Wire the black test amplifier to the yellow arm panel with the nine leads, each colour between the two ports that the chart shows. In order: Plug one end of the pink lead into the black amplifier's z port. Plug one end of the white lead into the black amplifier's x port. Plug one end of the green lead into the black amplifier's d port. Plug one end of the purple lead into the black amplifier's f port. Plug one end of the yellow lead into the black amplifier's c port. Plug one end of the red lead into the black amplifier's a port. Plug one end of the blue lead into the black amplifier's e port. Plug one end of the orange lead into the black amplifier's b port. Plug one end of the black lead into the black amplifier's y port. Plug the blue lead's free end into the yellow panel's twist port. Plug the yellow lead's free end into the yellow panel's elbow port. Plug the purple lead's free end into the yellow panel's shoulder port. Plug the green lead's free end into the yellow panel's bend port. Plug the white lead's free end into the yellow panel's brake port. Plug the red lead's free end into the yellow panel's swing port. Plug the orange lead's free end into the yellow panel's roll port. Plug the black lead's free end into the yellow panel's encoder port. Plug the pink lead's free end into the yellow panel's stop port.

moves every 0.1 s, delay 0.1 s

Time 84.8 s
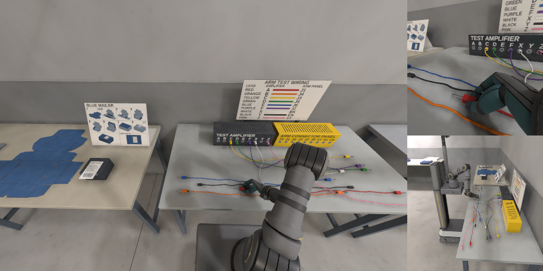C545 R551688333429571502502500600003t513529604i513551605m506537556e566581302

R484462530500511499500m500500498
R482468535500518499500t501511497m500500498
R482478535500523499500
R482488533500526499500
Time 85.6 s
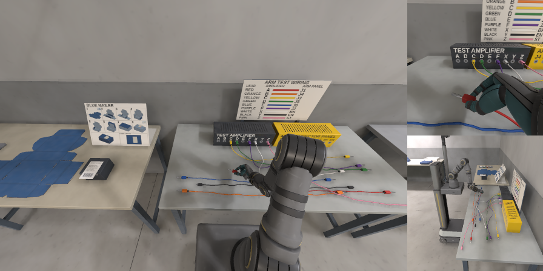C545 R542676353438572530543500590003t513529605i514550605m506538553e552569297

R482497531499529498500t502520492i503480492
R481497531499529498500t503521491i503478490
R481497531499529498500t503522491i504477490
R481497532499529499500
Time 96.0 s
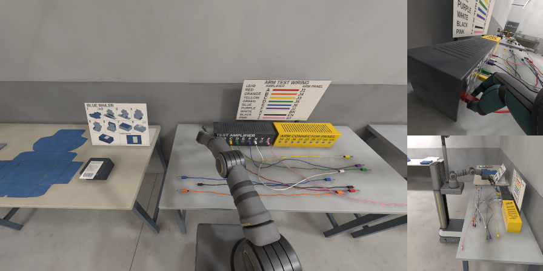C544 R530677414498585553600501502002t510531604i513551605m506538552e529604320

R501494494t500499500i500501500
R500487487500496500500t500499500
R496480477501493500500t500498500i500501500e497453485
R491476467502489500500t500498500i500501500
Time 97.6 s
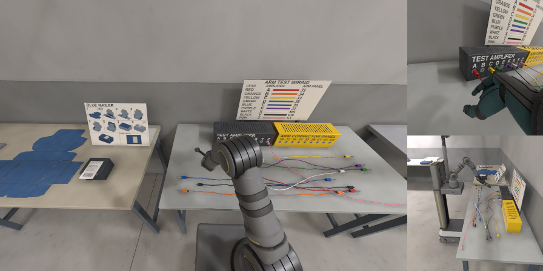C545 R503673378458579545573500569014t513521604i513559605m505536562e519572298

R475506469502472504500
R474508468502472504500
R474509469502472504500
R474510469502472504500
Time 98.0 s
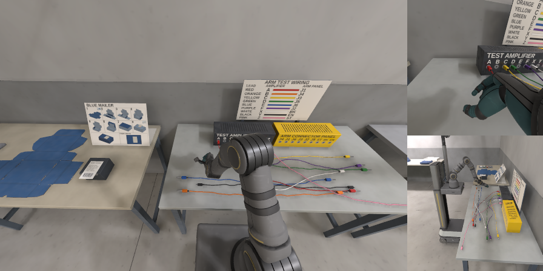C545 R494675367443576531548500588014t513521604i513559605m505536562e527570299

R475511469502472505500
R475512470501472505500
R476513471501473505500
R477514473501474504500
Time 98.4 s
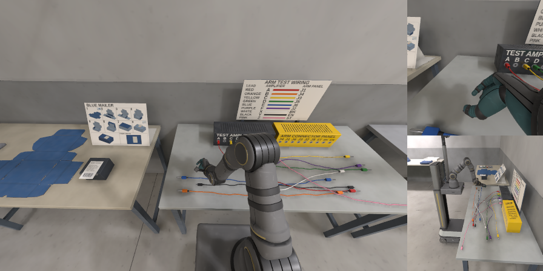C545 R486679357434573515521500598014t513521604i513559605m505536562e532573303

R481512477500478504500
R485509482500483503500
R491506489
hold
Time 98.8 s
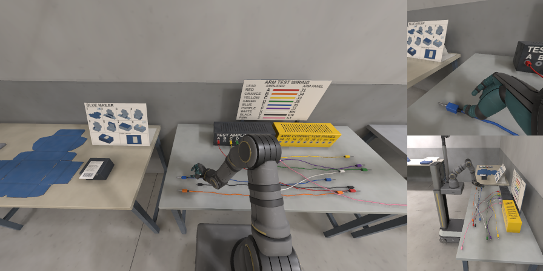C545 R481682351430571502503500600014t513521604i513559605m505536562e534576305

hold
R500500500500499500500
hold
hold
R501499500
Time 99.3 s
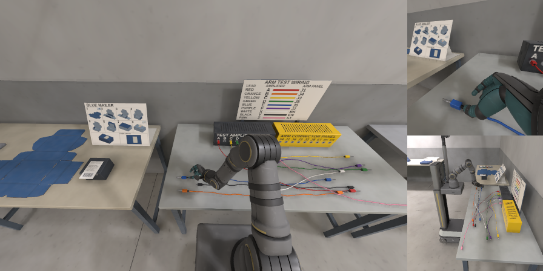C545 R480682350430571500500500600014t513521604i513559605m505536562e535577306

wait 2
R494503500
R487508500
R480513500501501501500
R477517499
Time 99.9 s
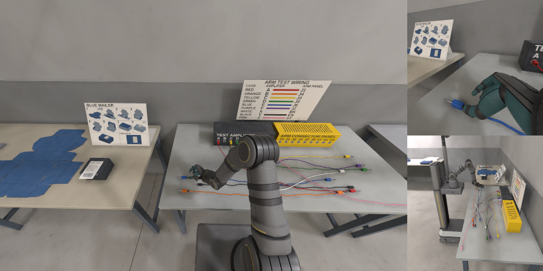C545 R477684350430571500500500600014t513521604i513559605m505536562e533579307

R480518499
R485517499
R492512500
R496507500
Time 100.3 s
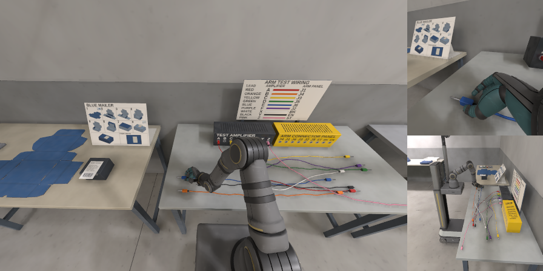C545 R472689350429570501501500600014t513521604i513559605m505536562e529584310

hold
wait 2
Rt500502500i500499500
Rt500504500i500497500
hold
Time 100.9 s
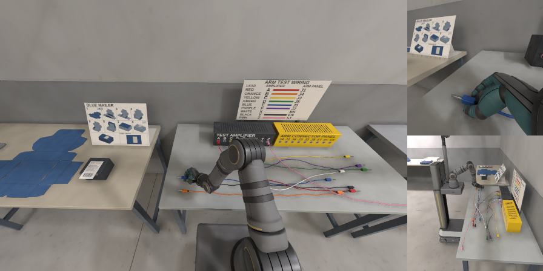C545 R471690350429570501501499600013t513522604i513558605m505536562e529585310

Rt500504500i500497500
Ri500497500
Rt500503500i500496500
Rt500503500
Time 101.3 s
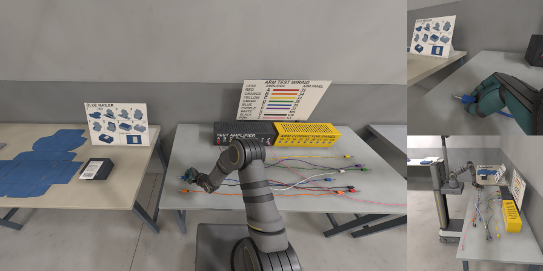C545 R471690350429570501501499600007t513526604i513555605m505536562e529585310

Rt500503500i500496500
Rt499503500i500496500
Rt500499500i500499500
Rt500503499i500497499
Rt501508498i501493498m500500498
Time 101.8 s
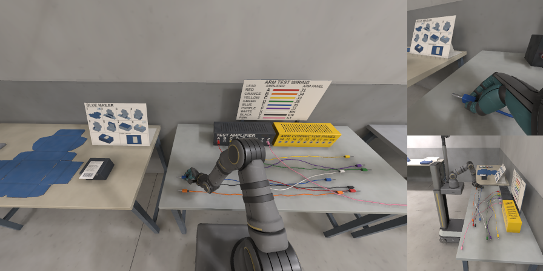C545 R471690350429570501501499600005t513527604i513552605m505536562e529585310

Rt501510497i502491497m500500497
hold
Rt501509497i502491497m500500497
Ri501491497
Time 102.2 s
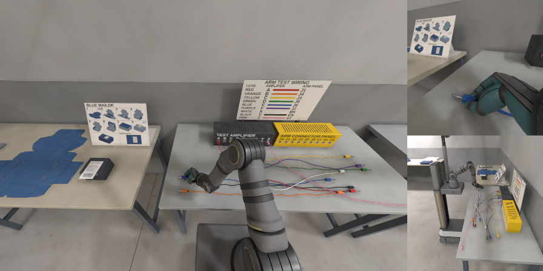C545 R471690350429570501501499600002t513529604i514551605m505536559e529585310

Rm500500497
hold
hold
R507489503500501500500m500500498
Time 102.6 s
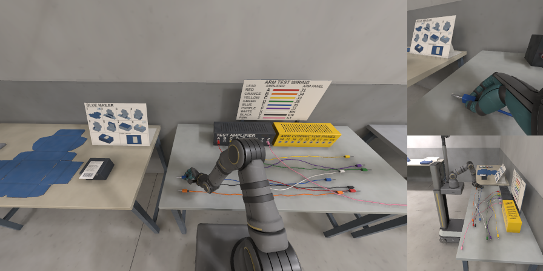C545 R471690350429570501501499600002t513529604i513551605m505536556e529585310

R514477506500502500500
R527466512500506500500
R539462516500511499500m500501498
R548469519500517499500
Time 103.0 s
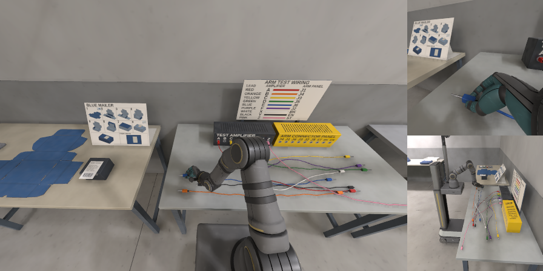C545 R475684352429571503504499600002t513529604i513551605m505536554e533578307

R552478520499522498500
R554488521499526499500
R554493522499528498500
R555495522500529498500
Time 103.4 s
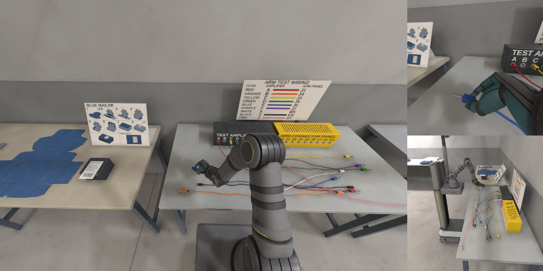C545 R490677358432572518525500597003t513529604i513551605m505537553e535572302

R554496522500529498500
R554496522500529498500
R554496522499529499500
R554496522499528499500
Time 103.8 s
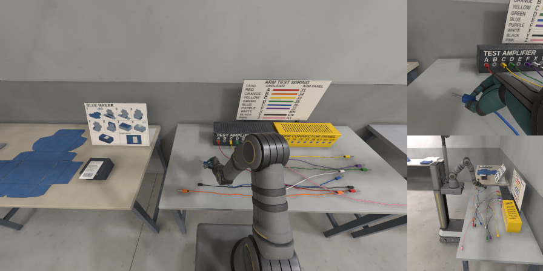C545 R507676366442573536552500585003t513529604i513551605m505537553e535571301

R554497522499528498500
R553497522499528498500
R553496522499529498500
R552496522499529499500
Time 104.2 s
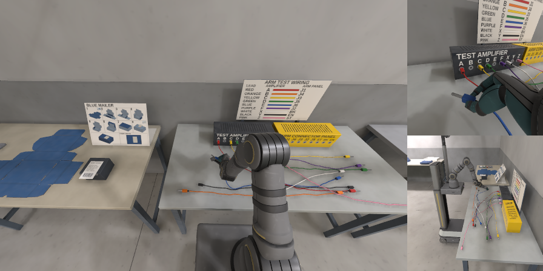C545 R523675373455574550574500567003t513529604i513551605m505537553e535571301

R553496523499529499500
R552496523499529499500
R553496523498529499500
R552496523498529499500
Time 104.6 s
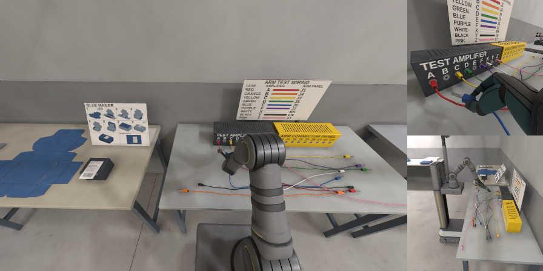C545 R539674380472575560591499542003t513529604i513551605m505537553e533572302

R552497523498529499500
R551497524499528499500
R549500524499527500500
R541508524499522500500
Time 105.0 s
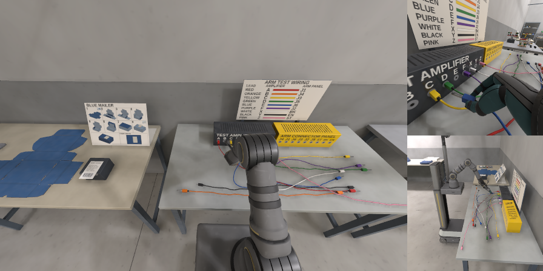C545 R555673387491576564599499515003t513529604i513551605m505537553e533577306

R530516524499517500500
R518518523
R509515522
R504509516
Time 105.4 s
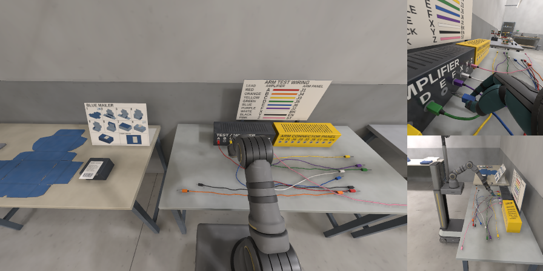C545 R564677394502577564600499497003t513529604i513551605m505537553e534585311

hold
hold
hold
hold
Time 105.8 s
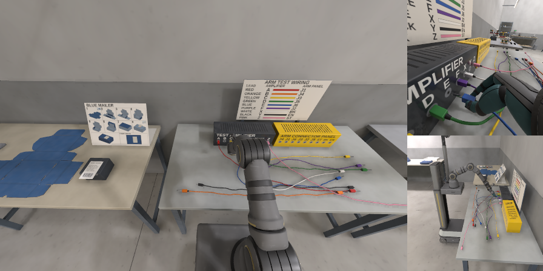C545 R565679397503577564600499496003t513529604i513551605m505537553e535588312

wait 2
R500500502501499500500
R499500504502498500500
R499500506
R500500506502499500500
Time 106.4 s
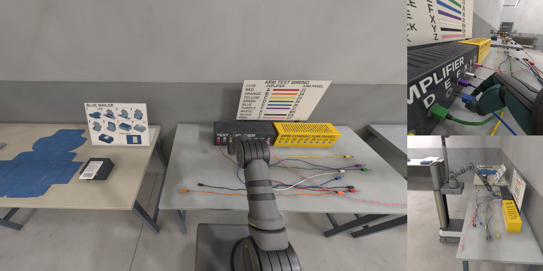C545 R564679398502576565600499498003t513529604i513551605m505537553e535588313

R500500507
R501499507
hold
hold
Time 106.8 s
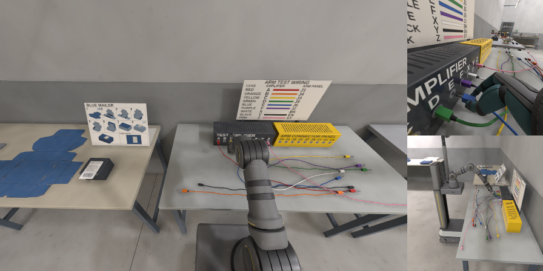C545 R564679400502575566600499498003t513529604i513551605m505537553e535589313

hold
hold
R501500505t502512496i502488496
R501500510501500500500t502520492i503481492m500500501
R499500513t503525489i504476489
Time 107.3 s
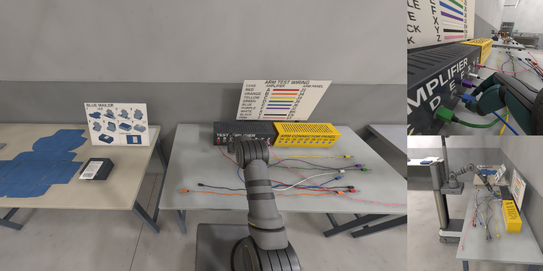C545 R564679401502575566600499498002t514529604i513551605m505537553e535590314

R498500514501502500500
R498500514i505476488m500501499
R499500515
R499499516
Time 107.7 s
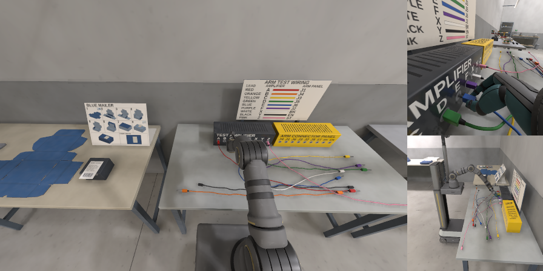C545 R564679404503575566600499496001t512531604i513551605m505538553e535593315

R499500517
R499500515
hold
R499500507
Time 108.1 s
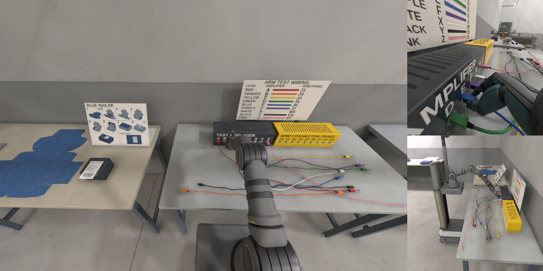C544 R571677412503575566600499497001t511531604i513551605m505538552e545594320

hold
Rt507523489
hold
Rt506517493i504481492
R500500504501498501500t502506498i501493498
R501499500t500499500i498500500
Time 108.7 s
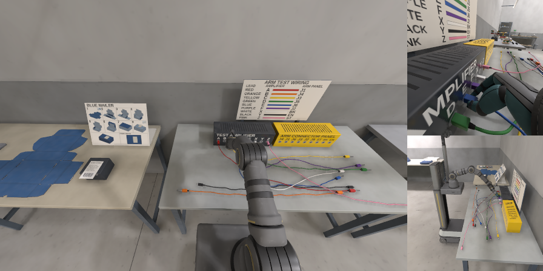C544 R571677413503575566600499497001t511531603i519551605m505538552e545594321

R501493494501497500500t500498500i493501499
R500487485500497500500t501498500i498502499
R493480474500494500500t500498500i499502500e489464484
R484476464500490500500t501493500i500505500m500500501e485455478
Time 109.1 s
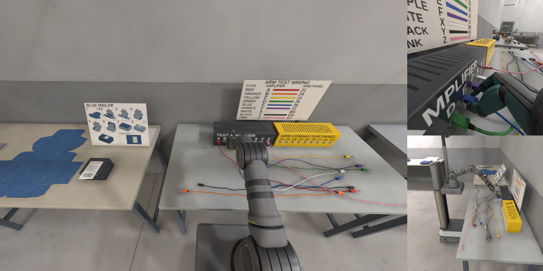C545 R564677406502574567600499498006t510528603i513554605m505538552e536591314

R472482458500484500500t501493501m500499505e483454474
R462489455500479500500t502494501i500502500m500498506
R456496454500475501500i500501500m500499506
R453500454500473501500m500500505
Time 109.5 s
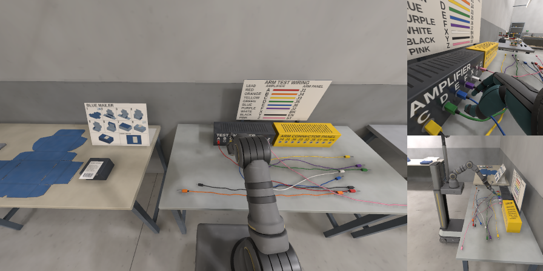C545 R556672394491574567599499514014t512521604i513558605m505537557e531578306

R452502454501472501500m500500504
R451502455501472501500m500500502
R450501456501472501500m500500501
R450501457501472502500
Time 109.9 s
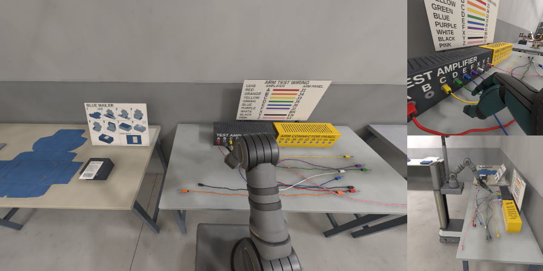C545 R541672381473573562591499541015t512521604i513558605m505536562e532571301

R450502457500472502500
R451503457500472502500
R451504457500472501500
R451505458501471501500
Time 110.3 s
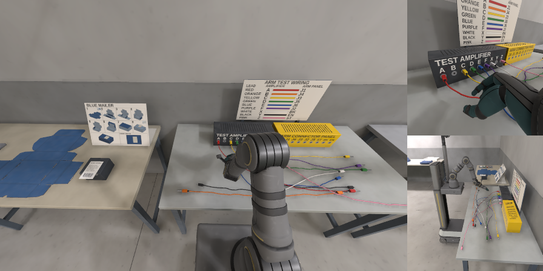C545 R526673368456573553576500564015t512520605i513558605m506537562e534567297

R451506458501471501500
R451507458501471502500
R451508458500472502500
R450510458500472502500
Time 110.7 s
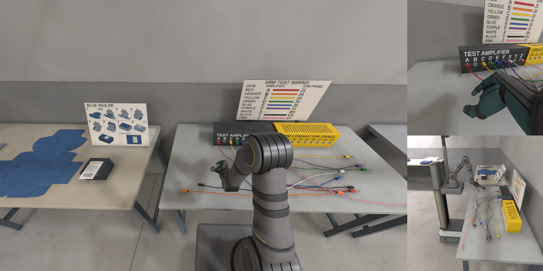C545 R511675355442572538555499584015t512520605i513558605m506537562e534567297

R450511458500472502500
R451513458500472502500
R452513460500473502500
R455514461500475501500
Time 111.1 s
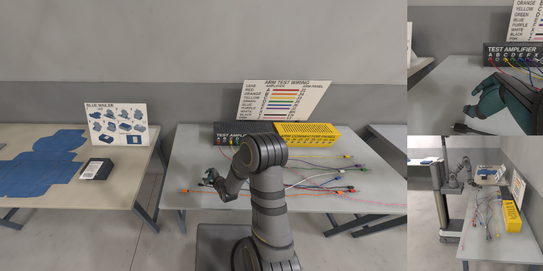C545 R496678342433571521529500596015t512520605i513558605m506537562e532570300

R462512468500479501500
R471509475500483501500
R482505485
R491502492
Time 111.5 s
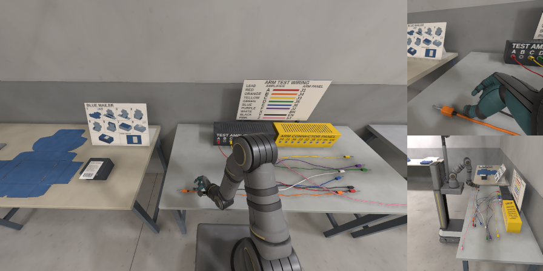C545 R484682331430571506508500600015t512520605i513558605m506537562e529573302

hold
R499500499500499500500
hold
hold
hold
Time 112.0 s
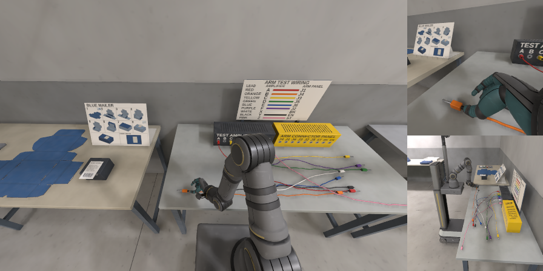C545 R483682330429571503504500600015t512520605i513558605m506537562e529574303

R495504500
R488508500
R481514500
R477517500
R480519500
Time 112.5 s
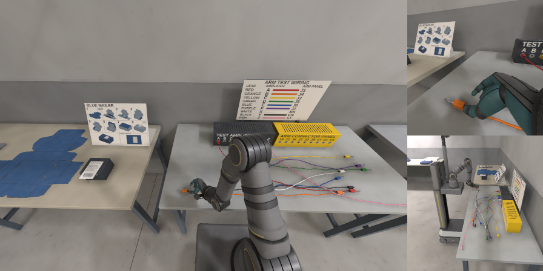C545 R479684330429571503505500600015t512520605i513558605m506537562e526577305

R485518500
R491513500
hold
hold
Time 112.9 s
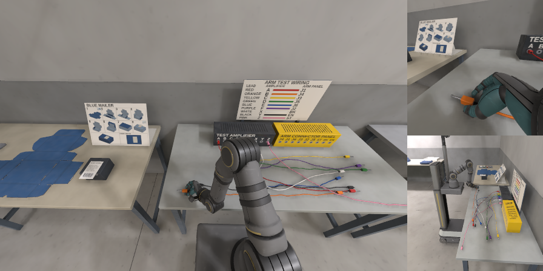C545 R475690330429571503504500600015t512520605i513558605m506537562e523582307

hold
hold
Rt500505500i499496500
Ri500496500
Rt500505500i500496500
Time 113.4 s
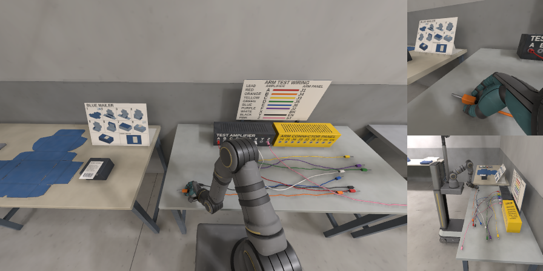C545 R474690330429571503504500600012t513522605i513557605m506537562e522582307

Rt500505500i501496500
Rt499504500i500496500
Rt499505500i500496500
Rt499505500i500496500
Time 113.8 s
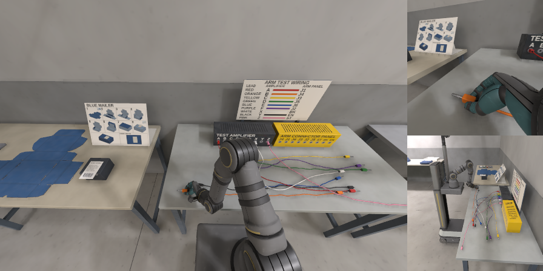C545 R474690330429571503504500600005t513527605i513552605m506537562e522582307

Rt500503499i500498499
Rt500507498i501494498m500500499
Rt500509497i501492497m500500497
Rt500505498i501495499
Rt500503499i501496499m500500497
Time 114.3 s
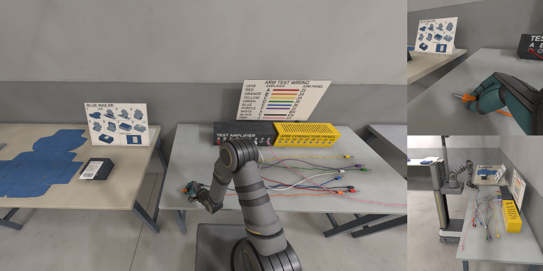C545 R474690330429571503504500600003t513529605i513551605m506537560e522582307

Rm500500497
hold
hold
hold
R502489506t500508498i501493498m500500499
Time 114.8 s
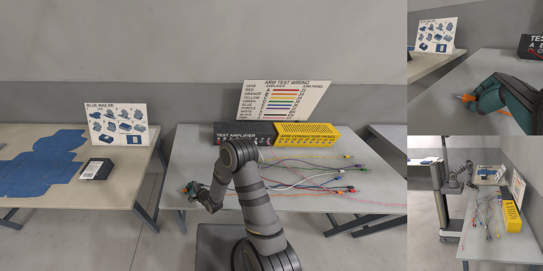C545 R474690330429571503504500600003t513528605i513551605m506537557e522582307

R503478514500501500500t500510497i501491497m500500498
R504466527500505500500t500511497i501490497
R506461539500510499500t501510497m500500498
R507465550500516499500m500501498
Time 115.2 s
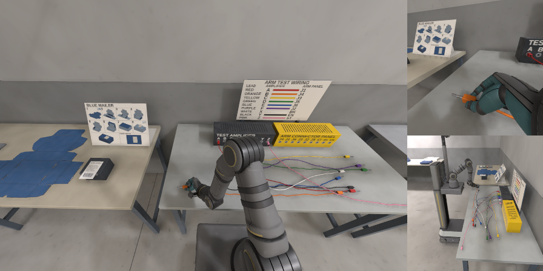C545 R475683336430571506508500600002t513529605i513551605m506537555e525575303

R508473556500521499500
R508482559500525499500
R508488560500527498500t501512496i502487496m500500499
R509491558499528498500t502515495i503485495
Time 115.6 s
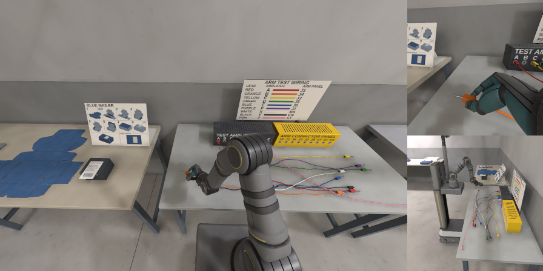C545 R477676353434572521530500595003t513529605i513551605m506538553e524571300

R512492556499528498500t502517493i503483493
R516493551499528499500t502519492i503481492
R521494547499529499500t503521491i503480491
R526495542500529499500t503522490i504479490
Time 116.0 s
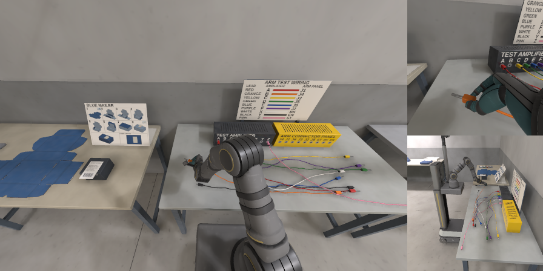C545 R482674370443573538556500583002t513530604i513550605m506538553e519573299

R531496537499529499500
R536497532499528498500
R541497528499528498500
R546498523499528498500
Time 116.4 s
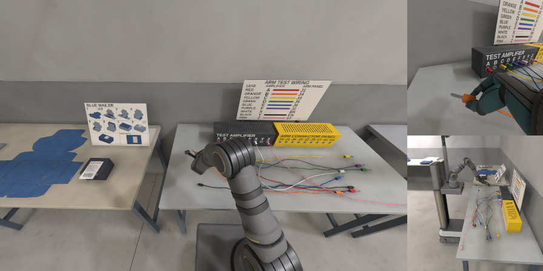C545 R492673381457574552577500564002t513530604i514550605m506538553e516576300

R550499519499528499500
R554499516499528499500t503518493i503481492
R557500514498529499500t502512496i501488495
R558500513498529499500t502509497i501490497
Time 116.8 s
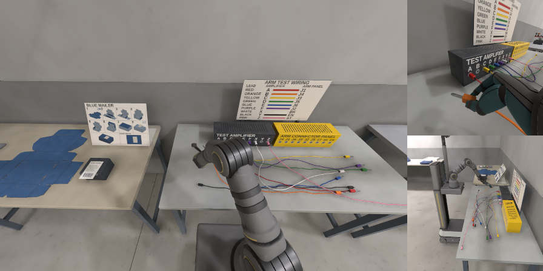C545 R507673386474575561592500539002t513530604i513551605m506538553e517578302

R558499513498528500500
R557500513499528500500t501510497
R554503514499526500500
R544510516499521500500
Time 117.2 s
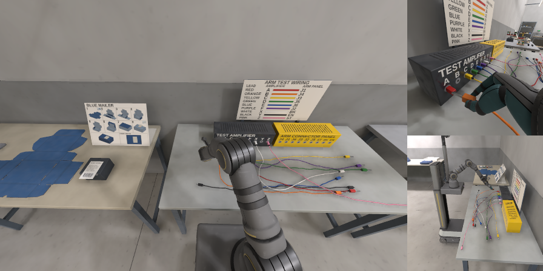C545 R524673391492576565599500512003t514529604i513551605m506538553e520581306

R533518518499515500500
R520519520499509500500
R510515520
R505509515t500510497
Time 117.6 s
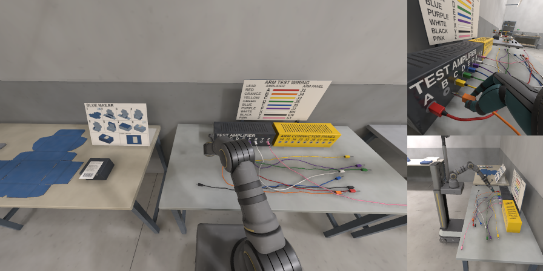C545 R533678396501577564600500498003t514529604i513551605m506538553e523589311

R502504509
hold
hold
hold
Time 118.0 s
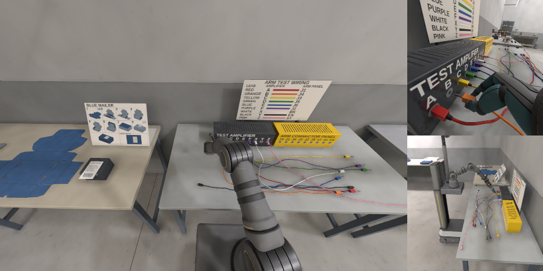C545 R533679398501577564600500498003t514529604i513551605m506538553e523591312

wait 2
R500500500502499500500
R500500501503498500500
R500500503
R501500505502499499500
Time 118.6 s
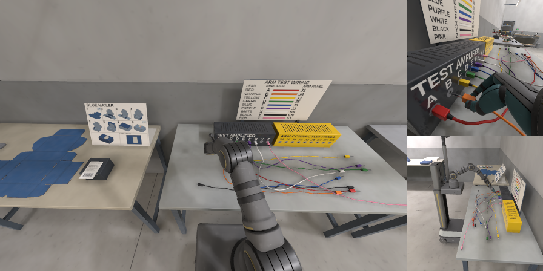C545 R533679399500575566600500499003t514529604i513551605m506538553e522591312

R501500507
R501500507501500500500
hold
R501499503
